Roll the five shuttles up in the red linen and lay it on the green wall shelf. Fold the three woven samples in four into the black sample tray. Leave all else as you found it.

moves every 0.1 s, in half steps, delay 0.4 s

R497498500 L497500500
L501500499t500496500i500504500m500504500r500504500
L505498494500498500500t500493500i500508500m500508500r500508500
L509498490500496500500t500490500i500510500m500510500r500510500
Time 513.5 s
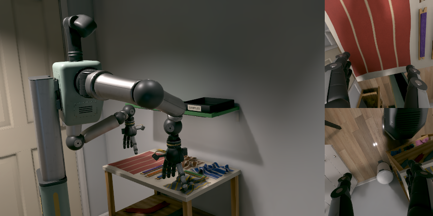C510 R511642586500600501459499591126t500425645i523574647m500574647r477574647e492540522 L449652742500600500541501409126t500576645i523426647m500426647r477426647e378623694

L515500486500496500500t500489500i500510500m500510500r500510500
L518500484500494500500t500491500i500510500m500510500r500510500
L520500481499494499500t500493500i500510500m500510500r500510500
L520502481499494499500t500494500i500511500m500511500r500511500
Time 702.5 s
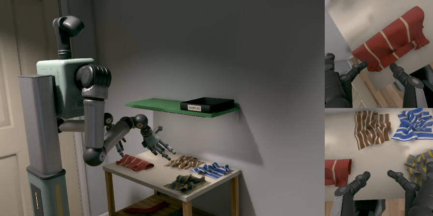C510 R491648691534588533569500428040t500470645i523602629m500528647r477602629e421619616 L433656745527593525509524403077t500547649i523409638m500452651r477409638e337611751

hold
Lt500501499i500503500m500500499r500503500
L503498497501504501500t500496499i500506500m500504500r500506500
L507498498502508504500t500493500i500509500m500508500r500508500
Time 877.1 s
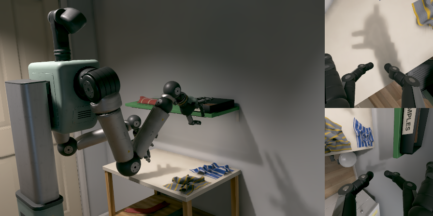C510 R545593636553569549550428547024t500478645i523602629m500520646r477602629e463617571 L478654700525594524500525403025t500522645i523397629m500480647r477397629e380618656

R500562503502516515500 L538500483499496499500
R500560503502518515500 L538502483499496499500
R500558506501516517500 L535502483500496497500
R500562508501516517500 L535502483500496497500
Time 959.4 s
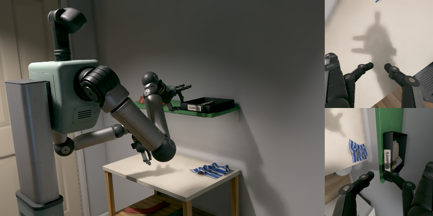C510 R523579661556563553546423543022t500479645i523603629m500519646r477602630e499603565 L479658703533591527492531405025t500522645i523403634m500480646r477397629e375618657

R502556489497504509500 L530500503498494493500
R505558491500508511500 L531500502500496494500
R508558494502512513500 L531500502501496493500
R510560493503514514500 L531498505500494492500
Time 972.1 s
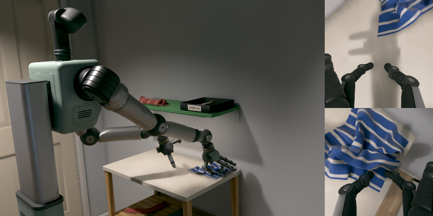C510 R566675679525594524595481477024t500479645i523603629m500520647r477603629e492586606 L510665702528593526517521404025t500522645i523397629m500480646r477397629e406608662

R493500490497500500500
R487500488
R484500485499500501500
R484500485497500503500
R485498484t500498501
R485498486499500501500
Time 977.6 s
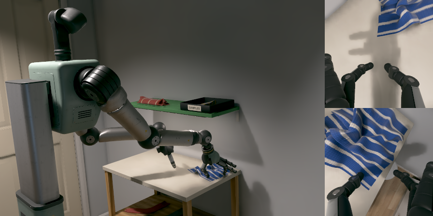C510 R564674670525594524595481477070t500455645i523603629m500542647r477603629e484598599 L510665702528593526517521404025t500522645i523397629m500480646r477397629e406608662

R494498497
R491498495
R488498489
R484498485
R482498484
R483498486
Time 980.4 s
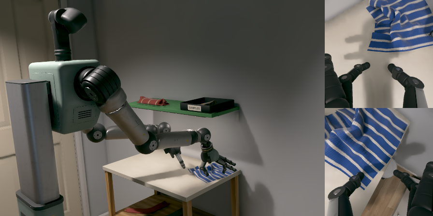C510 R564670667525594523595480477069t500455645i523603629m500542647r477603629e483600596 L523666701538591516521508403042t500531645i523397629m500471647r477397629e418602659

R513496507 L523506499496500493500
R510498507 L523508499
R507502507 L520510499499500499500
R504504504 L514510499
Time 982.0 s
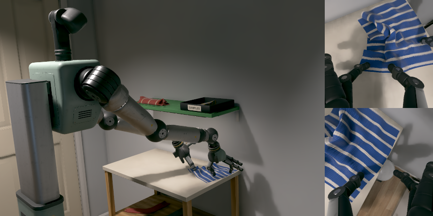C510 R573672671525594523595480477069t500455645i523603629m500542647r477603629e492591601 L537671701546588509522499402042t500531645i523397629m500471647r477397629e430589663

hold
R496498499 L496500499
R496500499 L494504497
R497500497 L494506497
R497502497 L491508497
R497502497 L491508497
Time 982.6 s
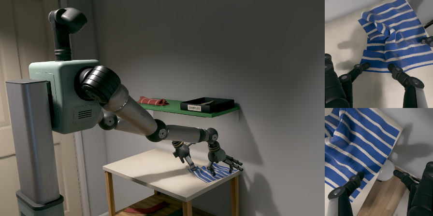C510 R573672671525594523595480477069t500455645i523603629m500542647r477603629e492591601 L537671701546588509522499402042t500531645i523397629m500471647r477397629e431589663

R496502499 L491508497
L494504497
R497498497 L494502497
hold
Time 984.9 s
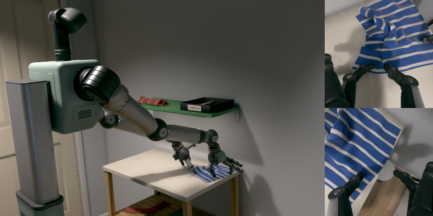C510 R573674671525594523595480477069t500456645i523603629m500542647r477603629e493590602 L536674701546588509522498402018t500519645i523397629m500484646r477397629e432588664

Lt500494500m500505500
Lt500495500m500505500
Lt500495500m500505500
L492502500t500494500m500506500
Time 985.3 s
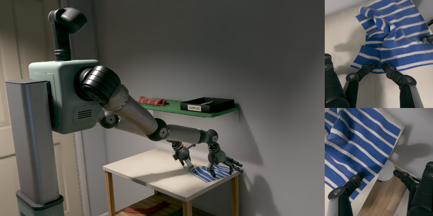C510 R573674671525594523595480477069t500456645i523603629m500542647r477603629e493590602 L536674701546588509522498402008t500515645i523397629m500490647r477397629e432588664

Lt500494500m500506500
Lt500493499m500506499
Lt500494497m500508496
Lt500485493i500504504m500520489r500504504
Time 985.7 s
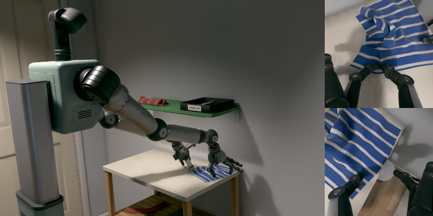C510 R572674671525594523595480477069t500456645i523603629m500542647r477603629e493590602 L536674701546588509522498402000t500512646i523397629m500494647r477397629e432588664

Lt500478489i500506505m500530481r500506505
Lt500476487i500506505m500534478r500506505
Li500506505m500532479r500506505
Lt500481490i500506505m500528482r500506505
Lt500479488i500507505m500531479r500507505
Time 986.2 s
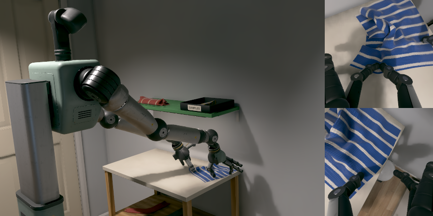C510 R573674671525594523595480477069t500456645i523603629m500542647r477603629e493590602 L536674701546588509522499402000t500509645i523400632m500497647r477400631e432588664

Lr500506504
Lm500532479
Li500504503r500506504
Li500505503r500507504
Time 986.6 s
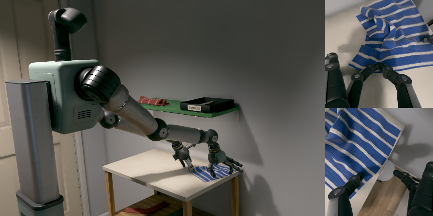C510 R573674671525594523595480477069t500456645i523603629m500542647r477603629e493590602 L536674701546588509522499402000t500508645i523407638m500497647r477407637e432588664

Li500504502
L493502499497500500500i500501500r500506504
Li500502501r500507504
Li500504502
Lr500506504
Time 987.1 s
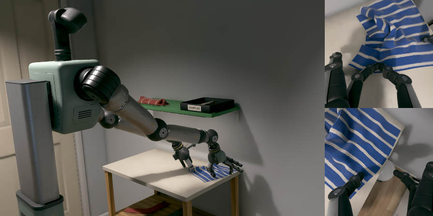C510 R573674671525594523595480477069t500456645i523603629m500542647r477603629e493590602 L536674701546588510522499402000t500508645i523414642m500497647r477410639e432588664

L493502496496502499500r500507504
Li500502501
Li500502501r500506503
Lr500507504
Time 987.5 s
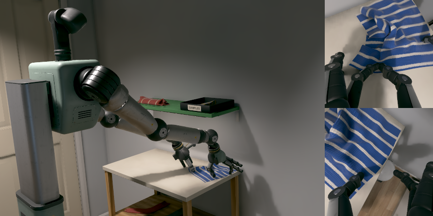C510 R572674671525594523595480477069t500456645i523603629m500542647r477603629e493590602 L536674701546588509522499402000t500508645i523417643m500497647r477410639e432587664

hold
Li500501500
Li500501500
Li500501500
Li500501500
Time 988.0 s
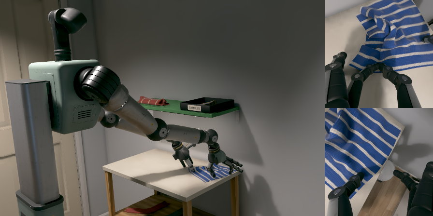C510 R572674671525594523595480477069t500456645i523603629m500542647r477603629e493590602 L536674701546588509522499402000t500507645i523422645m500497647r477410639e432587664

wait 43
R496498499 L490502499t500482490i500498499m500528482r500505503
L487502499499500499500t500494495i500489495m500512491r500498498
R494498497 L486500501500498500500t500507499i500482490m500493498r500490493
R493496496 L486500503t500512500i500483489m500486500r500489492
L487498505501498501500i500485489r500490492
R493498499 L487498502501498501500t500509501
R493498499 L489498500501498501500t500507501
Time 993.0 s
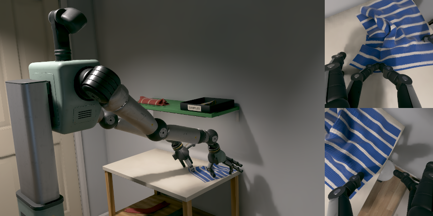C510 R572674671525594523595480477069t500456645i523603629m500542647r477603629e493590601 L535674701546588510522499402000t500509644i523412640m500495645r477407637e431589663

R493498496 L490498499501498501500t500506501m500498500r500496496
L491498497501498501500
R494498497 L491500497
R494498497t500499500 L493500499500500503500
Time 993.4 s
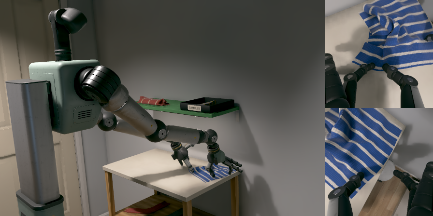C510 R572674671525594523595480477069t500456645i523603629m500542647r477603629e492591601 L534674703545589511523501403018t500519644i523397629m500483647r477400632e429591663

R494498497
R494498497 L493500496500500503500t500501501
Lt500500501
R494498497 L490500496500500503500
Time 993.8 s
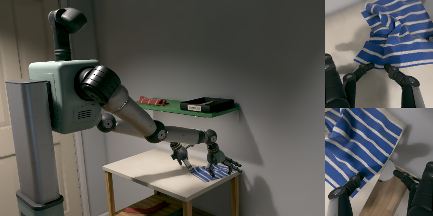C510 R571674670525594523595480477069t500456645i523603629m500542647r477603629e491592601 L533674703544589512524501403022t500522645i523397629m500482647r477400631e429592662

R494498497 L490500496t500500501
R494498497 L491500497500498503500t500500501
R494498497 L491500497
R494498497 L490500496501500501500t500499500
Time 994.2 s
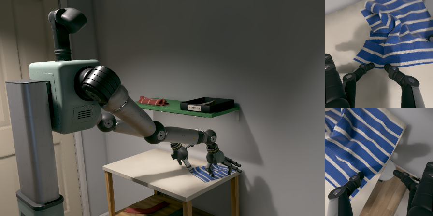C510 R570674670525594523595480477069t500456645i523603629m500542647r477603629e490593600 L532674702542590512524501403022t500521645i523397629m500482647r477400631e428592662

R494498497t500498500 L490500496502500504500
R493498499 L491502495
L493500496
R494498497 L490500496
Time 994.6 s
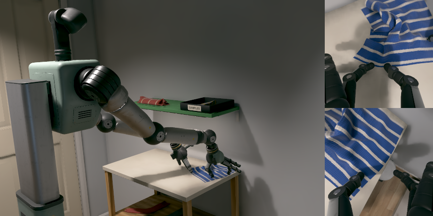C510 R570674670525594523595481477069t500456645i523603629m500542647r477603629e489594600 L532674702541590512525502403021t500521646i523397629m500482647r477400631e428593661

L491500497500500503500
R494498497 L491500497
R493498499 L491500495e502496510
L491500495500498503500
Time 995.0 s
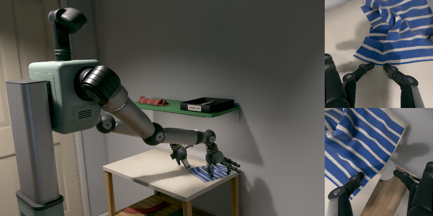C510 R569674670525594523595481477069t500455645i523603629m500542647r477603629e489594600 L531674701540591513525502403020t500519645i523397629m500482647r477400631e427594661

R494498497 L491500495t500501500
R494498497 L491500495
L491500495500500503500
R496498499 L491500495t500501500
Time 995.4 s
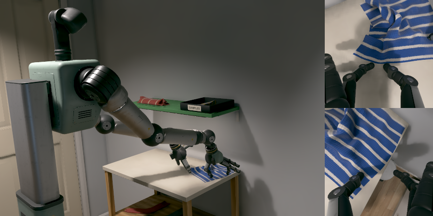C510 R569674669525594523595481477070t500455645i523603629m500542647r477603629e488595600 L530674701538592513526503404020t500519645i523397629m500482647r477400631e427594661

R494498497 L491500495
L491500495500500503500
R494498497 L491500495t500502500
L491500495
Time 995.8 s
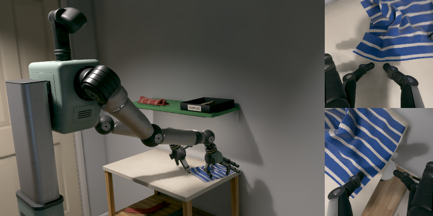C510 R568674669525594523595481477070t500455645i523603629m500542647r477603629e487595599 L529674700537592513527503404020t500519645i523397629m500482647r477400631e426594661

R496498499 L491498495500500503500
R494498497 L491498495t500502501
R494498497 L493498493t500502501
R494498497 L490500493501498501500
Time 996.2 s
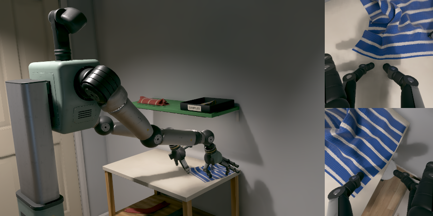C510 R568674669525594523595480477070t500455645i523603629m500542647r477603629e487596599 L528674699536593513527503404020t500519644i523397629m500482647r477400631e425596660

R494498497t500500499 L491500495500498503500
R494498497 L491500495
R496498499 L491500495
R496496499 L491500495500500503500
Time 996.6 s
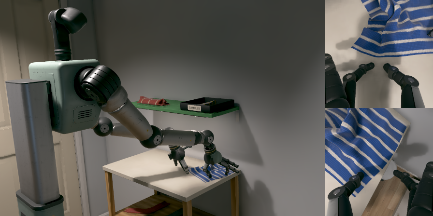C510 R567674669525594523595480477070t500455645i523603629m500542647r477603629e486597599 L526674698534593513527504404020t500520645i523397629m500482647r477400631e424597659

R496496499 L490500493
R496498499t500500501 L490500493t500501501
R494498497 L490500493500500503500
L490500493
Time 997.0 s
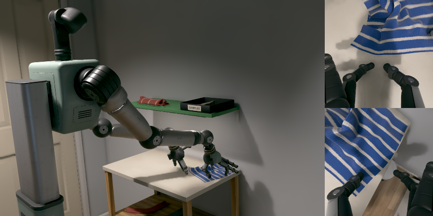C510 R566674669525594523595480477069t500455644i523603629m500542647r477603629e485597598 L525674697533594513528504404020t500520645i523397629m500482647r477400631e423597659

R496498499 L490500493
R494498497 L491500495501498501500
L491500495500498503500t500502501
R496498499 L490500493
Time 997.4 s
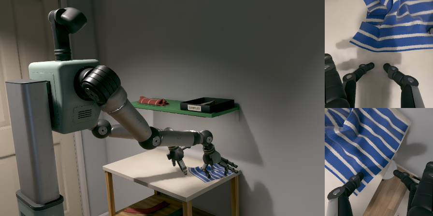C510 R566674668525594523595480477069t500455645i523603629m500542647r477603629e485598598 L524674696531594513528504404020t500519645i523397629m500482647r477400631e422599658

R496498499 L490500493
R494498497 L490500493500500503500e496502507
R494498497 L490500493e498500511
L490500493
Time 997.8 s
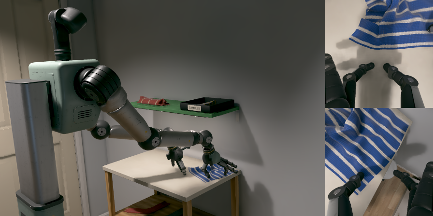C510 R565674668525594523595480477069t500456645i523603629m500542647r477603629e484598598 L522674695530594513529504404020t500520645i523397629m500482647r477400631e421600657

R496498499 L490500493500498503500
R494498497 L488500492
L490502490
R494498497t500499500 L490502493500500503500
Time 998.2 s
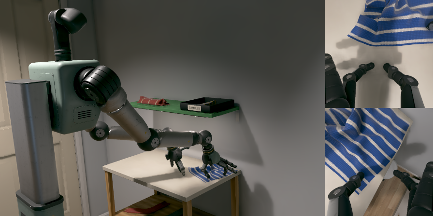C510 R565674668525594523595480477069t500456645i523603629m500542647r477603629e484599597 L521674693529595513529504404020t500520645i523397629m500482647r477400631e419601658

L490500493
Lt500502500
hold
hold
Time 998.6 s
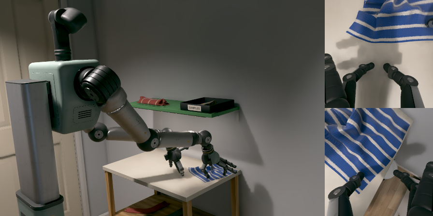C510 R564674668525594523595480477069t500456645i523603629m500542647r477603629e483600597 L519674692527595513529505405020t500520645i523397629m500482647r477400631e418602657

L497500500
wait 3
R496488499t500503500m500497500 L492492500t500505500m500496500
R492478500t500505500m500495500 L487482502t500510500m500493500
R486476501501504501500 L485474505500502500500t500511500m500490500
R483482501500508503500t500505500m500495500 L479474505501504501500t500511500m500489500
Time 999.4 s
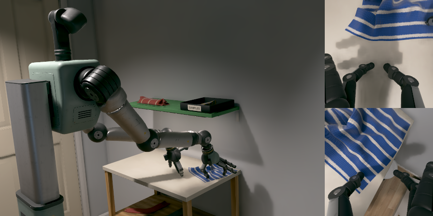C510 R564674668525594523595480477069t500456645i523603629m500542647r477603629e483600597 L519674691527595513529505405021t500520645i523397629m500482647r477400631e418603657

R483488503499514507500t500502500 L475476509503512503500m500491500
R483490503499518510500t500509499i500498502m500486498r500496503 L474480511503518506500
R483492503500520508500t500502500i500500499m500499500r500499500 L474482511504520507500
R480494504500520508500m500502500r500501499 L475484509504520507500
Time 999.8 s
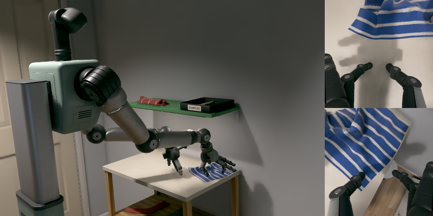C510 R562671668525594523595481475061t500459645i523603629m500538647r477603629e481601597 L516671692526596513528505404037t500529645i523397629m500474647r477400631e414605656

R480496504500520511500 L472484510503520508500
R480496504500520511500i500502498 L471484511502520507500
R480496504499520510500i500502498 L471486511503522506500
R482494505499520510500 L474488511504522507500
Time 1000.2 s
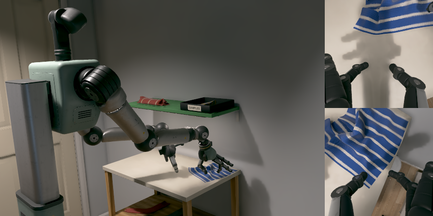C510 R559669669521596520592487462049t500464645i523601631m500531646r477600631e480599599 L510666694524596513515509402050t500534645i523397629m500467647r477400631e410607658

R483494506499520510500 L472488512504520507500
R483498506500520511500i500502498 L471490514503520506500
R485498505500520508500 L469492512502520507500
R485498505500522508500 L471490514503520508500
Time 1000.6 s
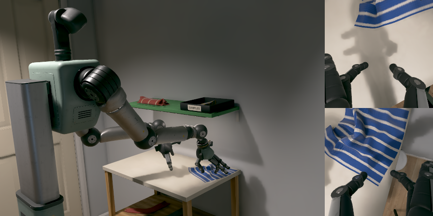C510 R555669670516597517585494448054t500463645i523598633m500535647r477603629e480597602 L505664696521597511499512401050t500535645i523397629m500467647r477400631e407609659

R486496506499522507500i500502498 L471490514504520507500
R488498508497522506500 L471494514504522507500
R485500508496522504500i500503497 L469496515504522507500
R485498508496522504500i500505496 L471496517503520506500
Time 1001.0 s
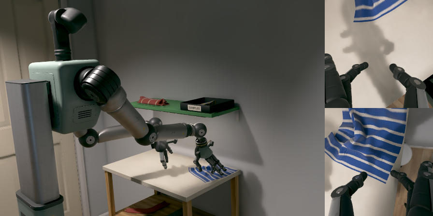C510 R551669671512598514576500435054t500463645i523597634m500535647r477603629e481594606 L498662699518598511483514402050t500535645i523397629m500467647r477400631e405610659

R485500508496522504500 L472496515503518506500
R488502508496522504500i500504496 L478496512503514506500
R490504505496522504500i500504496 L483498509502510504500
R492504503497520503500i500504496 L489498506500506503500
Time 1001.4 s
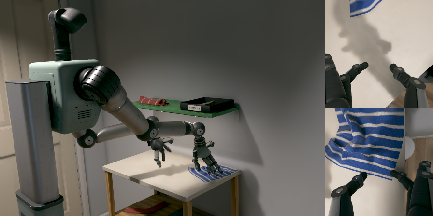C510 R548669674509599511564502423054t500463645i523595636m500535647r477603629e482590610 L492661703514598512466516407050t500535645i523397629m500467647r477400631e402611660

R494504500499518504500 L493498502501504501500
R496506499499514504500
R499508499499508501500
R497510497
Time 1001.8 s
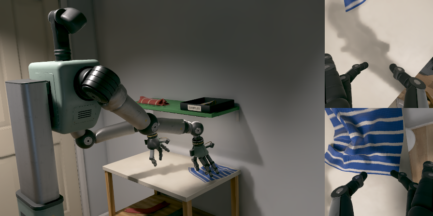C510 R546670675508600506550501414054t500463645i523600631m500535647r477603629e484583614 L488661706512599511457516411050t500535645i523397629m500467647r477400631e401611660

hold
R497500494
hold
hold
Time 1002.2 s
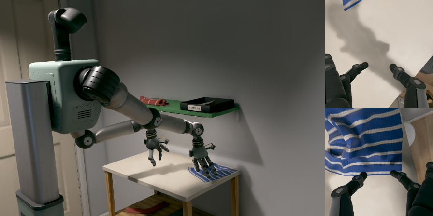C510 R546672676506600504542501409054t500463645i523602629m500535647r477603629e487579616 L487660706512599512456516412050t500535645i523397629m500467647r477400631e400611661

hold
hold
R497496494
R498494493
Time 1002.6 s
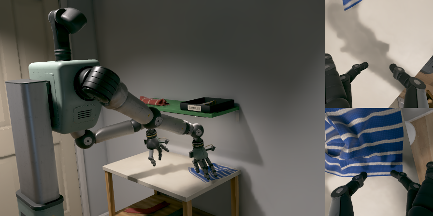C510 R546673676506600504543501410054t500463645i523602629m500535647r477603629e487579615 L487660706512599512456516412050t500535645i523397629m500467647r477400631e400611661

hold
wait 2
R496498496
R494500495
R491502495501500501500
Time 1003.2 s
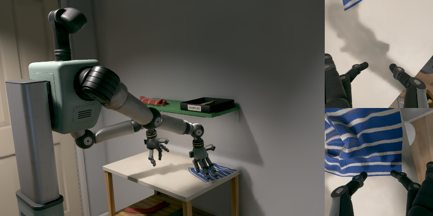C510 R546673676506600504543501410054t500463645i523602629m500535647r477603629e487580615 L487660706512599512456516412050t500535645i523397629m500467647r477400631e400611661

R490504493
R490506493500500503500
R494508495500500503500
R498506496
R497504494
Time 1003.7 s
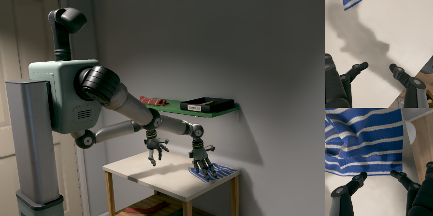C510 R545674675505600505542502409054t500463645i523602629m500535647r477603629e486581615 L487660706512599512456516412050t500535645i523397629m500467647r477400631e400611661

R497502494
R497500497
R497500497
hold
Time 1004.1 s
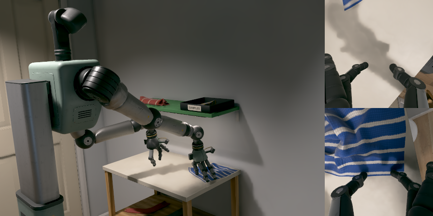C510 R544676675504600504542502410054t500463645i523602629m500535647r477603629e487580615 L487660706512599512456516412050t500535645i523397629m500467647r477400631e400611661

hold
Rt500504500m500497500
Rt500505500m500495500
Rt500505500
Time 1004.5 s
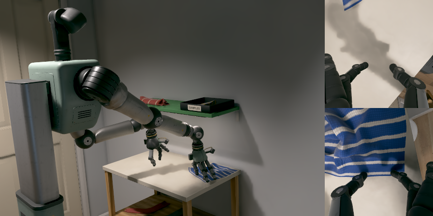C510 R544676675504600504542502409055t500463645i523602629m500535646r477603629e488579615 L487660706512599512456516412050t500535645i523397629m500467647r477400631e400611661

Rt500505500m500495501
Rt500505500m500496501
Rt500505500m500496501
Rt500505500m500495500
Rt500506500m500495500
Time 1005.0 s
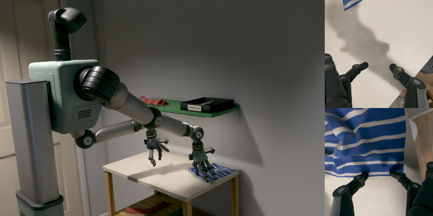C510 R544676675504600504542502409047t500468645i523602629m500532646r477603629e488579615 L487660706512599512456516412050t500535645i523397629m500467647r477400631e400611661

Rt500506500m500495500
Rt500506500m500495500
Rt500506500m500495500
Rt500506500m500495500
